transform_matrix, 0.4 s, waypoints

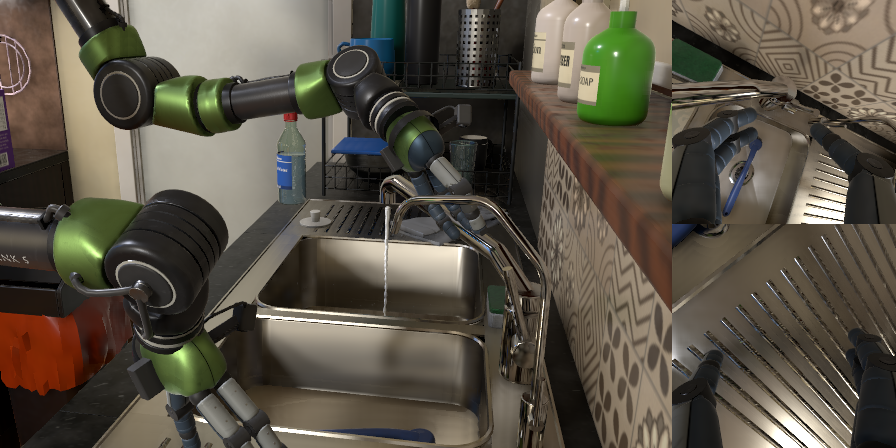R 558 -231 42, 33 7 -94, 79 -56 24, 126, tips 0 -75 146, 12 74 147, -12 74 147. L 771 53 202, 58 -11 -81, 27 -91 32, 55, tips 0 37 146, 12 -36 147, -12 -35 147. Camera 755 -736 441, -17 94 -30, 98 18 0
right matrix: 0.510 0.792 0.335 0.558 0.824 -0.561 0.072 -0.231 0.245 0.239 -0.939 0.042; gripper: 0.126; thumb: 0.000 -0.075 0.146; index: 0.012 0.074 0.147; middle: -0.012 0.074 0.147
left matrix: 0.770 0.274 0.577 0.771 0.405 -0.908 -0.110 0.053 0.493 0.318 -0.810 0.202; gripper: 0.055; thumb: 0.000 0.037 0.146; index: 0.012 -0.036 0.147; middle: -0.012 -0.035 0.147

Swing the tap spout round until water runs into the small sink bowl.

right matrix: 0.510 0.792 0.336 0.558 0.824 -0.561 0.072 -0.231 0.245 0.240 -0.939 0.042
left matrix: 0.802 -0.145 0.579 0.727 -0.108 -0.989 -0.098 0.116 0.587 0.016 -0.809 0.225
